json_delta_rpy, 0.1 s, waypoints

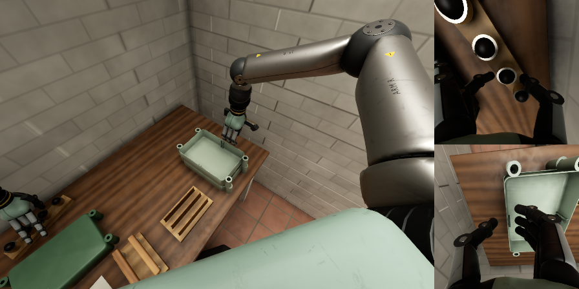R 572 -230 191, 1 0 -100, -59 81 0, 30, tips 0 -25 145, 23 23 146, 0 23 146, -23 23 146. L 508 597 60, 0 0 -100, 97 23 0, 44, tips 0 33 144, 23 -99 132, 0 -29 146, -23 -99 132. Base. Camera 128 -20 756, 59 -17 -79, -28 -96 0

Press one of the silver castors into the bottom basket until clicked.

{"right": {"position": {"x": -1.2, "y": 0.0, "z": 0.9}, "rotation": {"roll": -0.2, "pitch": 0.1, "yaw": 0.0}, "thumb": {"thumb_x": 0.0, "thumb_y": -0.4, "thumb_z": -0.1}, "index": {"index_x": 0.0, "index_y": 0.1, "index_z": -0.1}, "middle": {"middle_x": 0.0, "middle_y": 0.1, "middle_z": -0.1}, "ring": {"ring_x": 0.0, "ring_y": 0.1, "ring_z": -0.1}}, "left": {"position": {"x": 0.6, "y": -0.6, "z": -6.6}, "rotation": {"roll": 0.1, "pitch": -0.2, "yaw": 0.6}, "grip": 0.38, "thumb": {"thumb_x": 0.0, "thumb_y": 0.9, "thumb_z": 0.0}, "index": {"index_x": 0.0, "index_y": -3.9, "index_z": -3.9}, "middle": {"middle_x": 0.0, "middle_y": -2.5, "middle_z": 0.9}, "ring": {"ring_x": 0.0, "ring_y": -3.9, "ring_z": -3.7}}, "base": {"forward": 0.2, "left": 1.2, "turn_left": 0.1}}
